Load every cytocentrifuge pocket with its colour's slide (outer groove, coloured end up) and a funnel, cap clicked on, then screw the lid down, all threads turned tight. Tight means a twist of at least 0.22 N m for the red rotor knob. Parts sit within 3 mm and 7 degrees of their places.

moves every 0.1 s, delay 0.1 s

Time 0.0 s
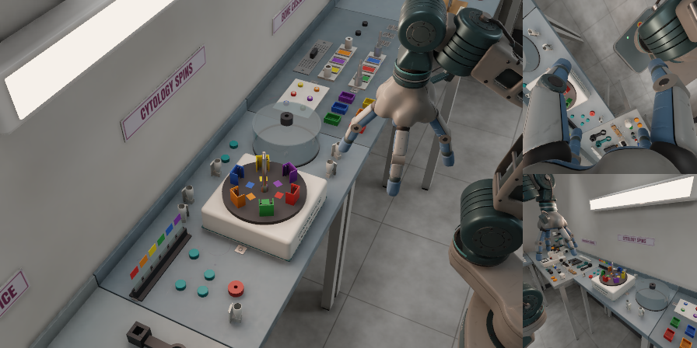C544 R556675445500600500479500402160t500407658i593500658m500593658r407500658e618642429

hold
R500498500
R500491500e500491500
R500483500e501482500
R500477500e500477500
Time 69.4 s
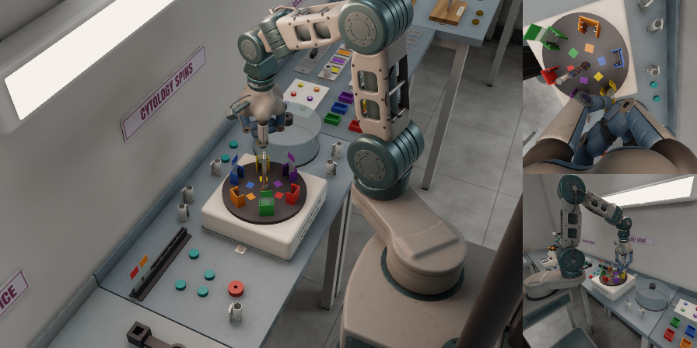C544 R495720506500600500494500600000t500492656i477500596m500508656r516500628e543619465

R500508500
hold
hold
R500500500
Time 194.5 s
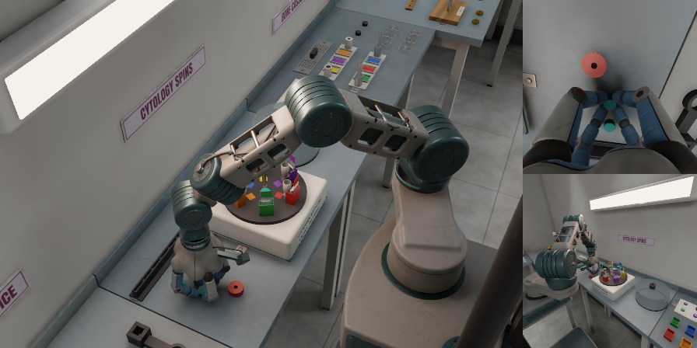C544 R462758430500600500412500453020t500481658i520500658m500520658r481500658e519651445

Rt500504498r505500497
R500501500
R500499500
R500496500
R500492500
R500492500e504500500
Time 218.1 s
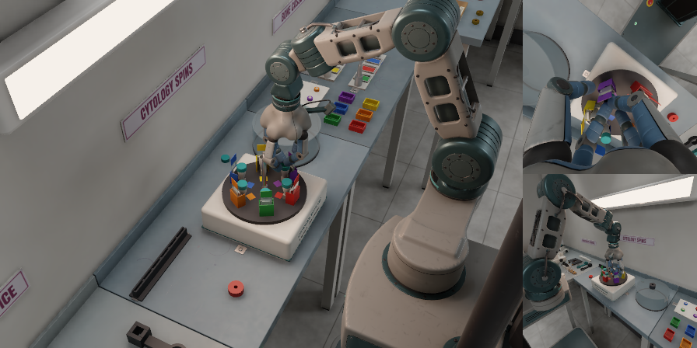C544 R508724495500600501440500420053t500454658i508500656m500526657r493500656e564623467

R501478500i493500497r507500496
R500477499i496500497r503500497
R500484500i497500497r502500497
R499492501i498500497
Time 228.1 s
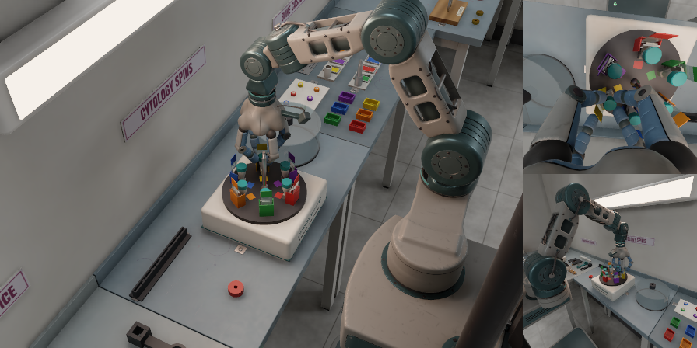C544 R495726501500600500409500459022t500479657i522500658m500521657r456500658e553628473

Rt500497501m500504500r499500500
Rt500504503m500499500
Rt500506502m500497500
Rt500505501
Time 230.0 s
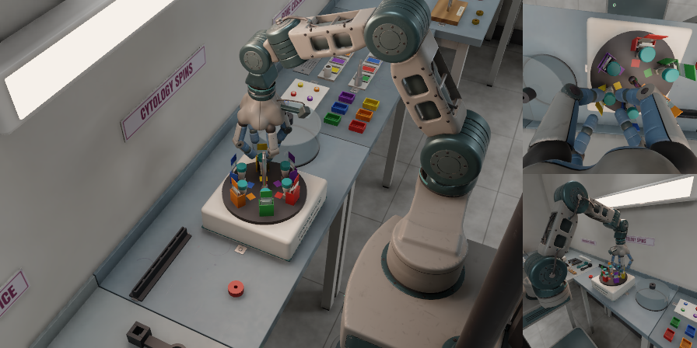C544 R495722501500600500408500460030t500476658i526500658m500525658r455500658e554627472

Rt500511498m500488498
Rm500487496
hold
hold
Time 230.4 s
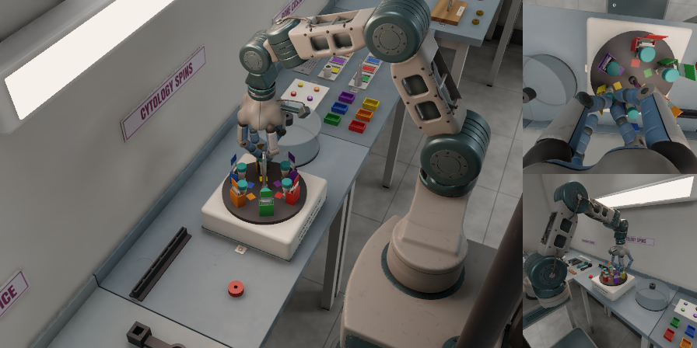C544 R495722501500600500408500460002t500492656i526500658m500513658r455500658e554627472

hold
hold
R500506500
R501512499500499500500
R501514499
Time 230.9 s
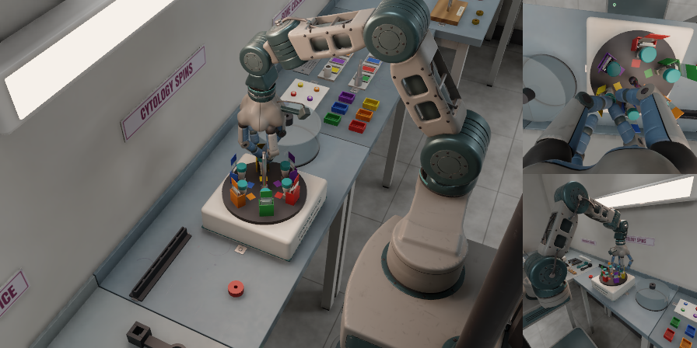C544 R495724501500600500408500460000t500493656i526500658m500509656r455500658e554627472

R501516500t500502500m500495498
R501517500499500499500t500503500m500492497
R500516500m500489496
R500509500t500503499m500486494
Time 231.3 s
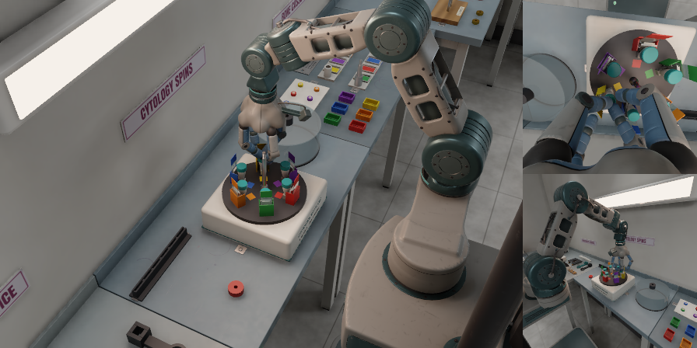C544 R495724501499600501408499460000t500493656i526500658m500509656r455500658e554627473

R500500499t500504499m500486493
R501489500m500488494
R501478500t500503499m500495497
R500477500t500502499m500497498
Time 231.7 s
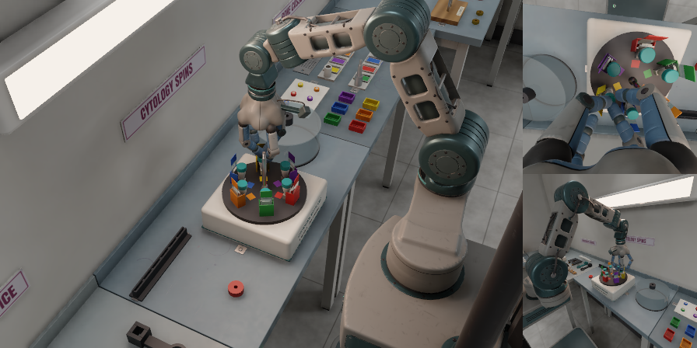C544 R495721501500600500408500460000t500492657i526500658m500507657r455500658e554627472

R499484500m500498498
R499492500
hold
Rt500501499
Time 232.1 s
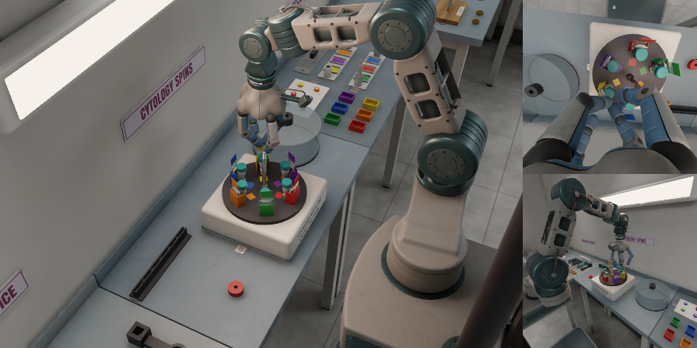C544 R495715501500600500408500460000t500493657i526500658m500509657r455500658e556625471

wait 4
R502497504t500480500i504500500m500521501r515500499
R504494510t500474501i510500500m500527501r509500499
R508495525t500476501
R513499540t500488500
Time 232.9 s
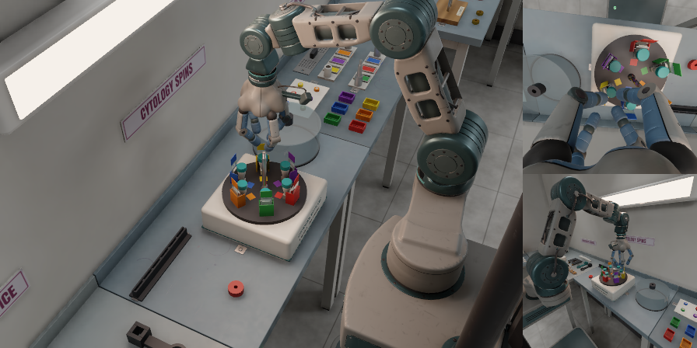C544 R496714503500600500409500460027t500477657i530500658m500522657r464500658e557625472

R517505552500499500500
R519512557e498516527
R519521559e497522531
R520528559
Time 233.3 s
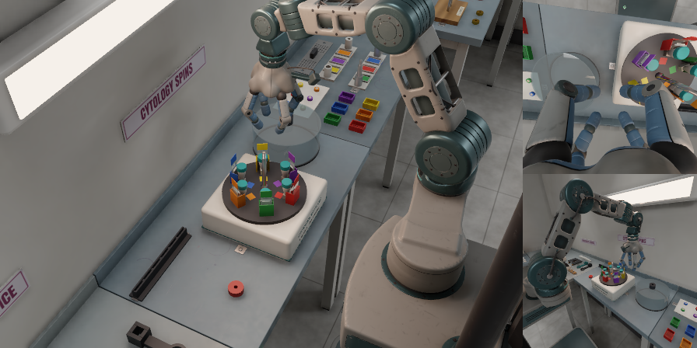C544 R502715523500600499409500459051t500465657i536500658m500535657r464500657e556629481

R518530555501499501500
R515527547
R510517532
R505509517
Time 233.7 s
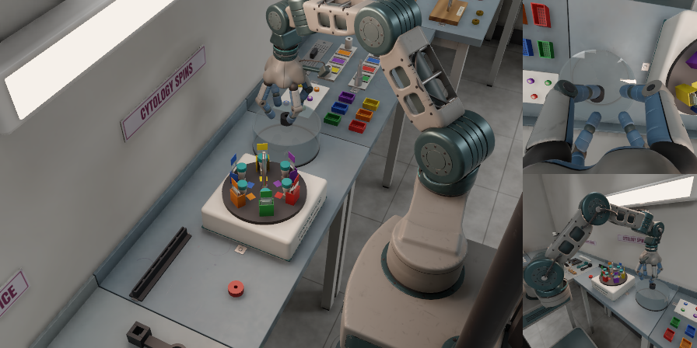C544 R510727546500600499409499458051t500465657i536500658m500535657r464500657e554638494

R501503506
hold
hold
hold
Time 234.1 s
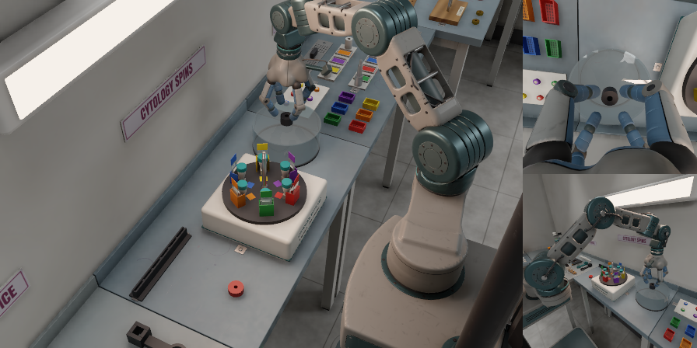C544 R511729551500600500409499458051t500465657i536500658m500535657r464500657e554640497

hold
hold
R500505500500500499500
R500510500
R499516500
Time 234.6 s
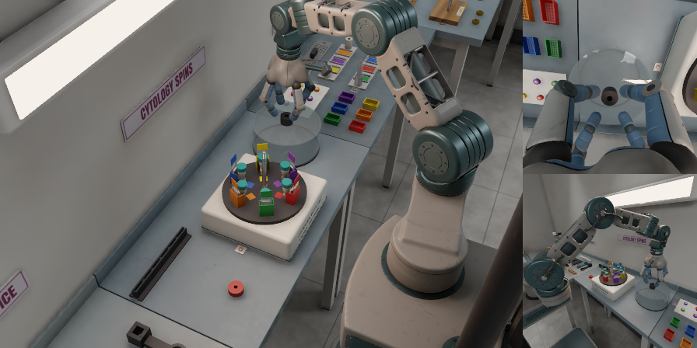C544 R511729550500600500409500458051t500465657i536500658m500535657r464500657e554641497

R500519500
R500516500
R500510499
hold
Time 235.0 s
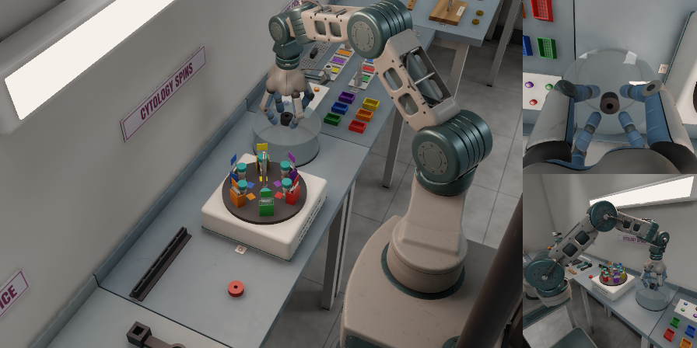C544 R511737551501600500409500458051t500465657i536500658m500535657r464500657e552643499

hold
hold
Rt500505500i494500500m500495500r504500500
hold
Rt500505500i494500500m500495500r504500500
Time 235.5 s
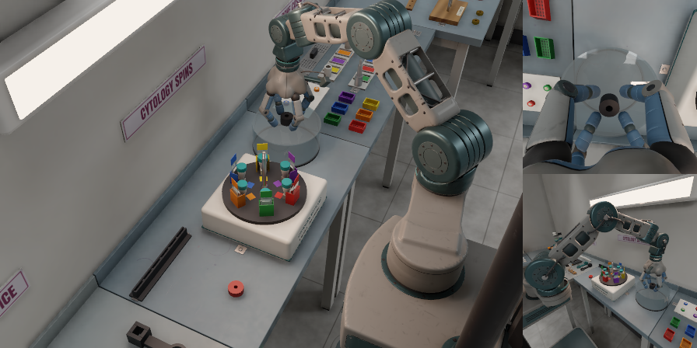C544 R511738550500600500409500458051t500465657i536500658m500535657r464500657e552643499

Rt500505500i494500500m500495500r504500500
Rt500505500i494500500m500495500r504500500
Rt500505500i494500500m500495500r504500500
Rt500505500i494500500m500495500r504500500
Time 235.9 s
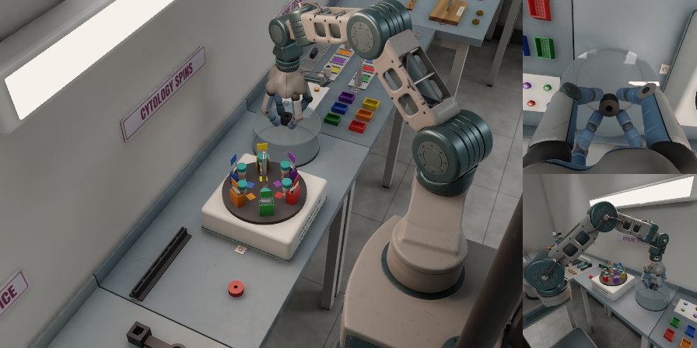C544 R511738550500600500409500458036t500473657i527500658m500528657r470500657e552643499

R500500500t500499500i494500500m500495500r504500501
Rt500499500i499500500m500498500r504500501
Rt500501500i498500499r500500499
Rt500511495i484500492m500485493r513500493
Rt500520491i471500484m500472485r526500486
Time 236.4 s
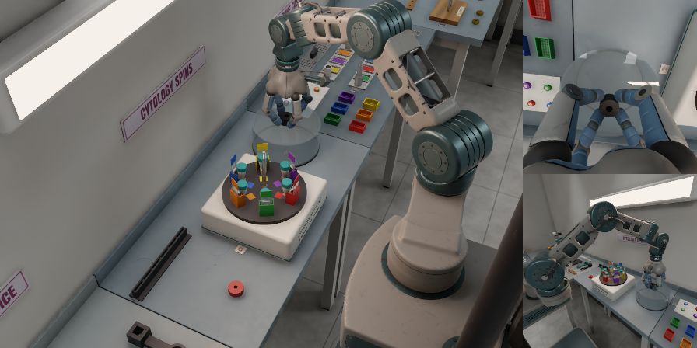C544 R511738550500600500409500458031t500475658i523500658m500524658r474500658e552643499

Rt500525486i463500475m500464476r535500478
Rt500519491i471500483m500472484r527500485
R500497500t500516492i474500485m500475486r524500487
R500493500r524500488
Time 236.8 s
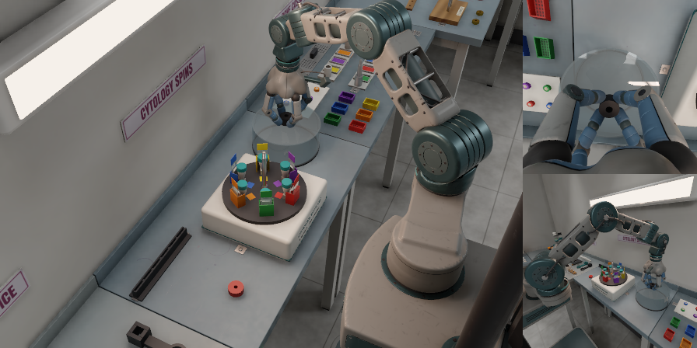C544 R511738550500600500409500458026t500477657i521500657m500522657r476500656e552644499

R500482500
R500467500
R499455497t500519491i471500483m500472483r527500485
R498449491t500521489i468500480m500468480r531500482e508484486
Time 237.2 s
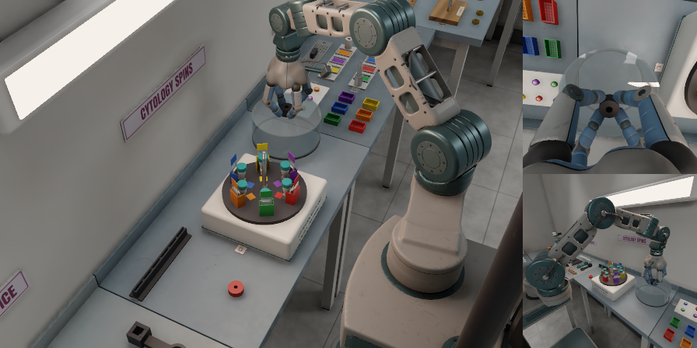C544 R511728550500600500409500458026t500477657i521500657m500522657r476500656e553640497

R495448480t500523488i465500477m500465478r533500480
R492448467
R489448457
R488448452
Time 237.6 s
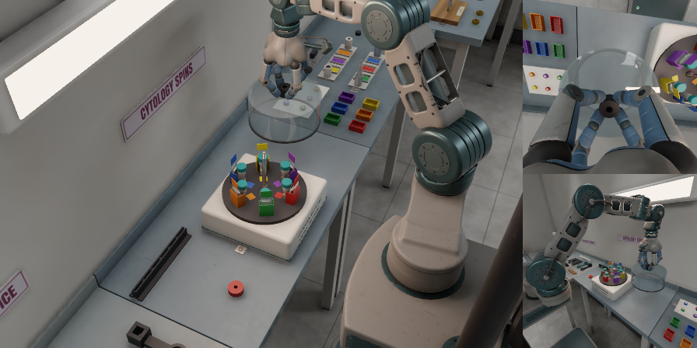C544 R509706540500600500409500458026t500477656i521500657m500522657r476500656e557632489

R488450451
R488453450
R487462450
R488475450
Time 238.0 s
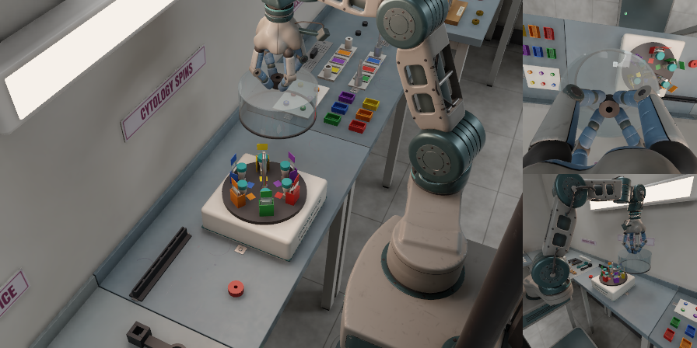C544 R504686520500600501409500458026t500477656i521500657m500522657r476500656e560623476

R488490451
R487502451
R487515453
R489526457e504501490
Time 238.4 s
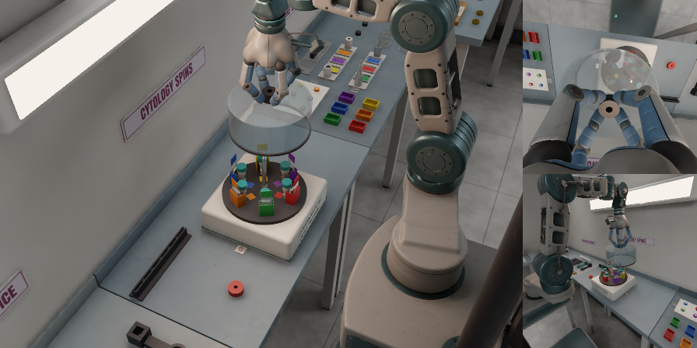C544 R500683502500600501409500458026t500477656i521500657m500522657r476500656e563619467

R493528467
R496520480
R497511491
hold
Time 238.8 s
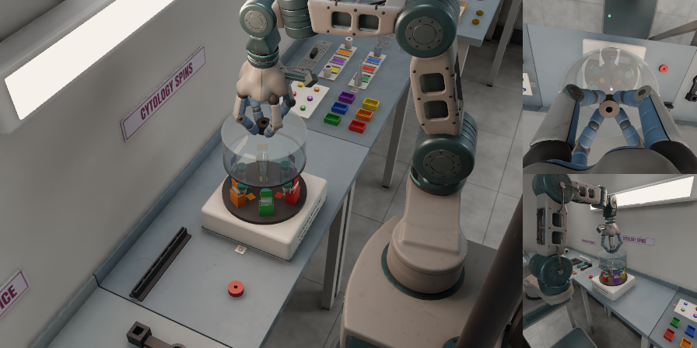C544 R496693487501600500409501458026t500477656i521500657m500522657r476500656e564619464

hold
hold
R500500500
hold
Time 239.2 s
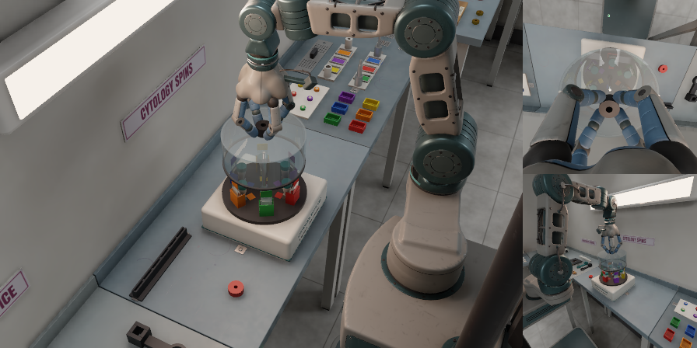C544 R496694487500600500409500458026t500477656i521500657m500522657r476500656e564619464

hold
hold
R501505499
R501511498500500501500
R500518498
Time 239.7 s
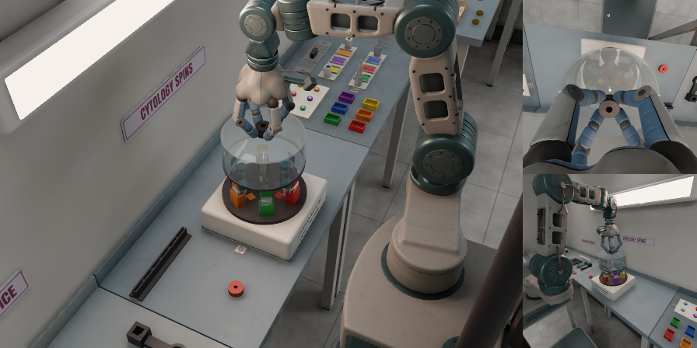C544 R496695487500600500409500458026t500477656i521500657m500522657r476500656e564619464

R500522499
R500524500
R501523500
R501522500
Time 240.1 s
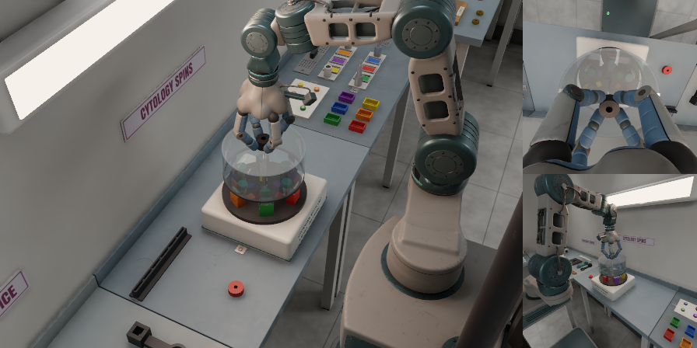C544 R496703486500600500409500458026t500477656i521500657m500522657r476500656e563620464

R500520500
R500518500t500523487i465501477m499465477r532501481
R500515500
R500511500
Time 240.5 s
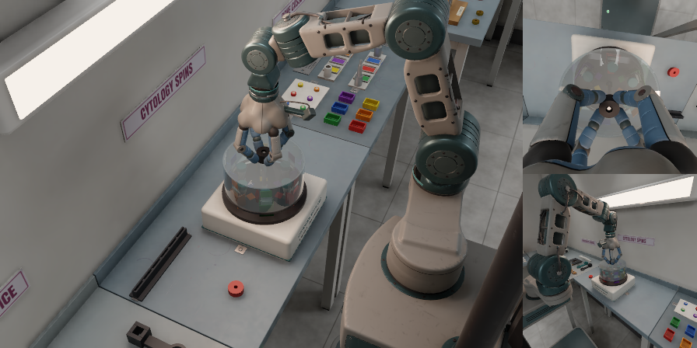C544 R496713486500600500409500458026t500477656i521500657m500522657r476500656e560621465

R500506500
hold
hold
R500500500t500517491i472501484m499473484r525501487
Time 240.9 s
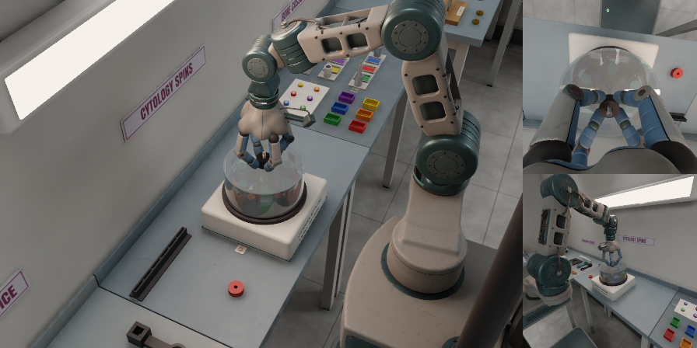C544 R496716486500600500409500458026t500477656i521500657m500522657r476500656e559622466

Rt500506498i490500496m500490496r509500497
Rt500499500i501500500m500501500r499500500
Rt500497500i503500500m500503500r497500500
Rt500495500i505500500m500505500r495500500
Rt500491500i512500500m500510500r491500500
Ri513500499r493500500
Rt500496500i512500499m500505500r497500500
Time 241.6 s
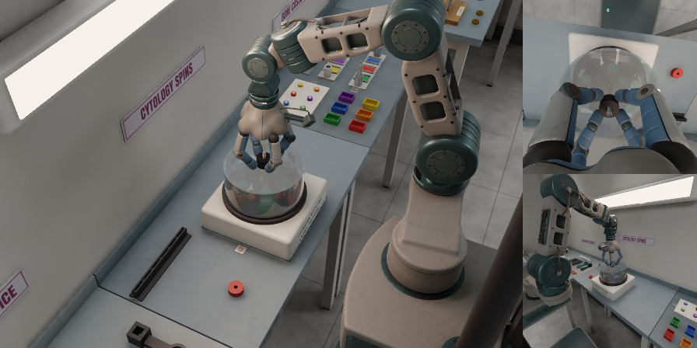C544 R496716486500600500409500458038t500471657i526500657m500528657r470500657e559622466

Ri506500500m500502500
Ri500500501
Rt500500501i497500501
Rm500501500
Ri497500500
hold
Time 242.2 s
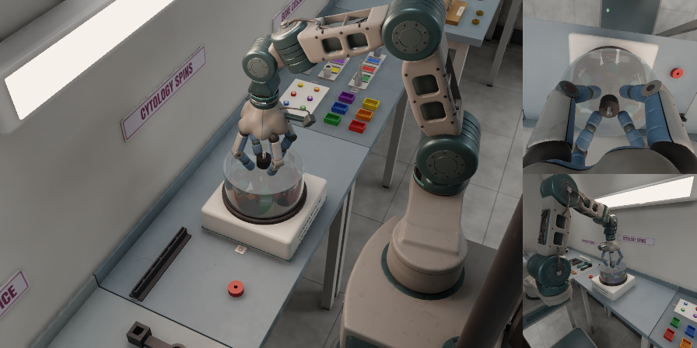C544 R496716486500600500409500458048t500467658i534500658m500534657r467500657e559622466

R500496500
R500490500
R500478499
R499468497500497500500
R496469489501489500500
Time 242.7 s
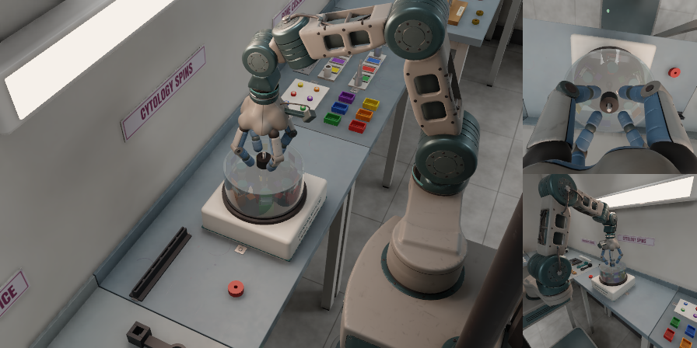C544 R496712486499600500409500458048t500467658i533500657m500534657r467500657e561621465

R494477479500480500500
R490488467500469499500
R488497460500461499500
R486507456500457500500
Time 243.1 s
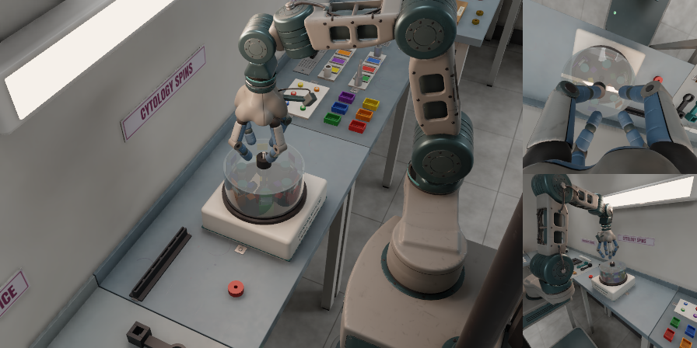C544 R494702478499600500424500434048t500467658i533500657m500534657r467500657e563619462

R486516455500456500500e487504491
R487531455500456500500e481507490
R487544454500456500500e474510488
R487552454500456500500e469510487
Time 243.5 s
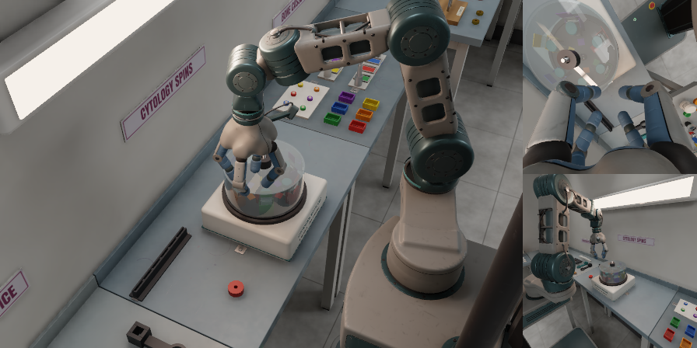C544 R489706462500600501471501404048t500467658i533500657m500534657r467500657e557620458

R487554455500456500500e464512485
R487554457499457501500e462514484
R488554460499460501500e462520481
R491551469500470501500
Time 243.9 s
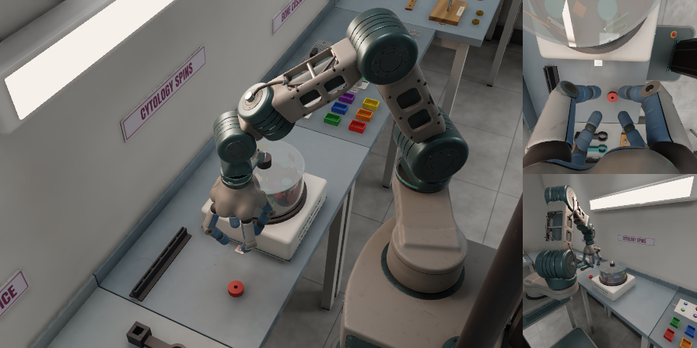C544 R483731440500600501542500409048t500467658i533500657m500534657r467500657e542626452

R494545480500481501500
R497531491499491501500
R499516498
R501506501
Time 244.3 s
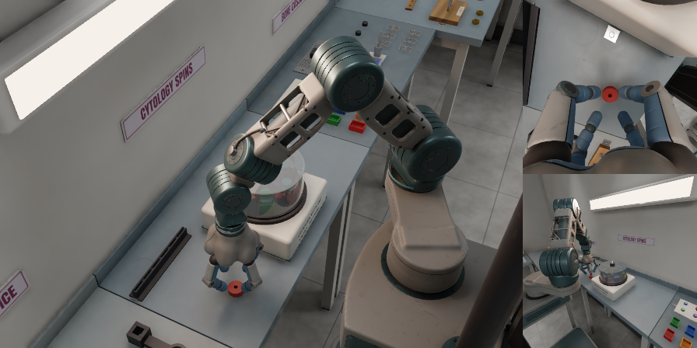C544 R480749430500600500568500427048t500467658i533500657m500534657r467500657e529633446

hold
hold
R499500500
hold
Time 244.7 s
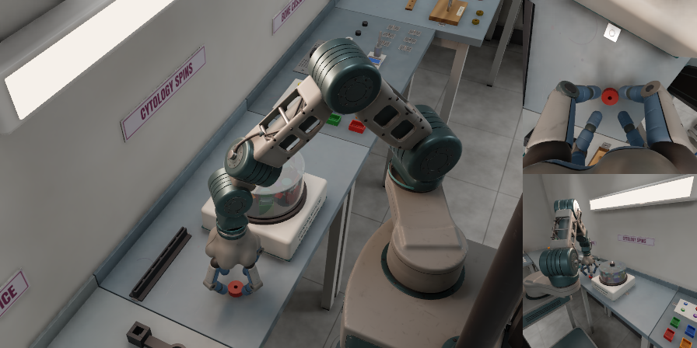C544 R480751430499600500568500427048t500467658i533500657m500534657r467500657e529634446

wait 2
R500503500501500499500
R500508500
R500514500
R500517500
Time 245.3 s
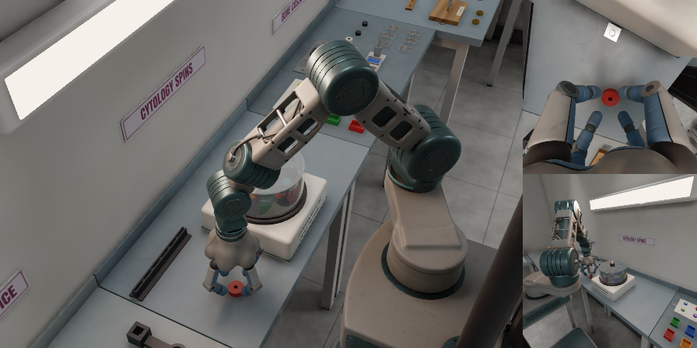C544 R480752430500600501568500427048t500467658i533500657m500534657r467500657e527635445

R500513500
R500508500
hold
R501502500
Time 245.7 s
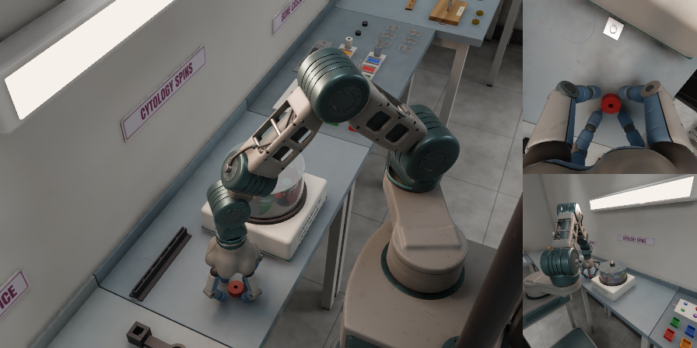C544 R480758430500600501568500427048t500467658i533500657m500534657r467500657e525638444

R500501500
hold
hold
Rt500506500i495500500m500495500r504500501
hold
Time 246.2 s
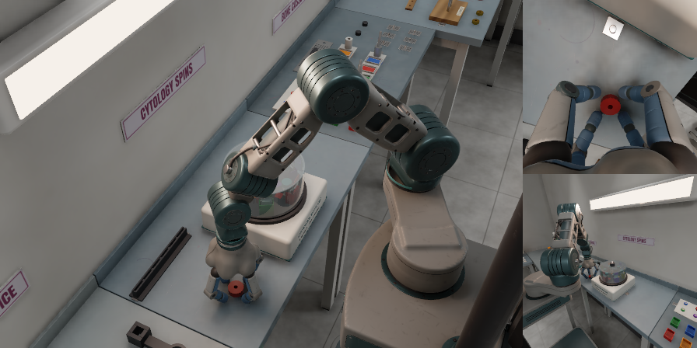C544 R480758431500600501568500427048t500467658i533500657m500534657r467500657e524638444

Rt500506499i495500500m500495500r504500500
Rt500506500i495500500m500495500r506500500
Rt500505500i495500500m500495500r506500500
Rt500505500i495500500m500495500r505500500
